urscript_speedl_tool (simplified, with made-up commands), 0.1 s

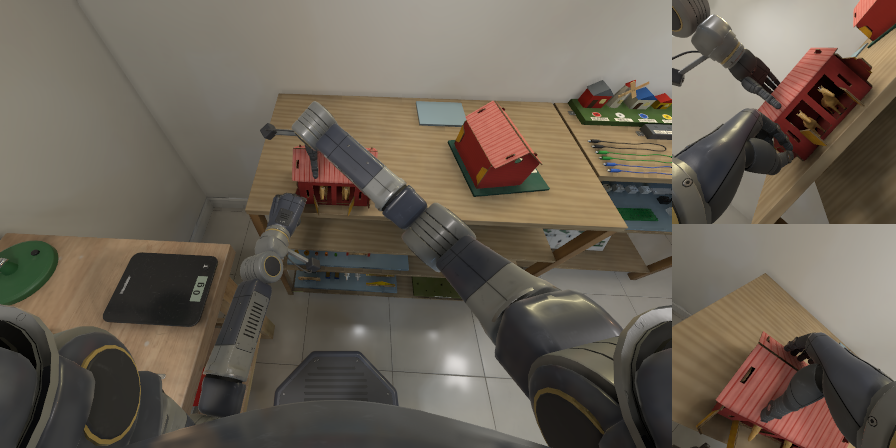R -52 533 548, 0 100 5, 2 -5 100, 96, tips 16 -9 124, 21 103 125, 3 104 125, -13 99 121, -28 96 106. L -102 603 434, 2 72 70, -31 67 -68, 0, tips 15 -41 124, 21 -52 124, 5 -36 72, -10 -40 66, -22 -39 60. Base. Head 0 58. Camera 1509, 0 85 53, 100 0 0

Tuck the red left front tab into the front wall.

right: speedl(in_tool([-0.003, 0.000, 0.000, 0.00, 0.00, 0.00]), a=5)
right: rq_move(38)
right: set_thumb([0.000, 0.000, 0.000])
right: set_index([0.000, 0.000, 0.000])
right: set_middle([0.000, 0.000, 0.000])
right: set_ring([0.000, 0.000, 0.000])
right: set_little([0.000, 0.000, 0.000])
left: speedl(in_tool([-0.054, 0.014, -0.012, 0.00, 0.03, 0.52]), a=5)
left: rq_move(255)
left: set_thumb([0.000, 0.000, 0.000])
left: set_index([0.000, 0.000, 0.000])
left: set_middle([0.000, 0.000, 0.000])
left: set_ring([0.000, 0.000, 0.000])
left: set_little([0.000, 0.000, 0.000])
set_base([0.000, 0.000, 0.00])
set_head([0.00, 0.00])
